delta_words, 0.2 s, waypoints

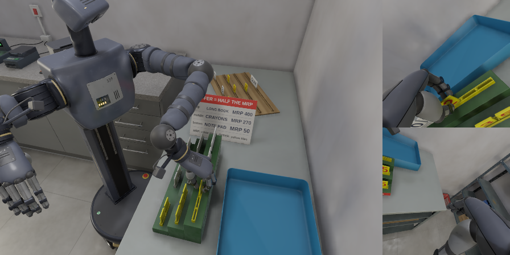R -392 487 332, 0 100 0, 61 0 -79, 96, tips 15 -12 123, 21 106 124, 4 106 125, -13 107 122, -28 104 102. L 22 634 438, 5 100 4, -97 4 25, 13, tips 15 -33 125, 24 -61 125, 7 -61 126, -10 -42 58, -22 -41 53. Base. Camera 1641, -1 66 76, 100 1 0

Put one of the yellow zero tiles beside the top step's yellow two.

R right 0t500500500 L away 1 open 3t500502500i500498500m500498500r500501505l501501504 B500500500
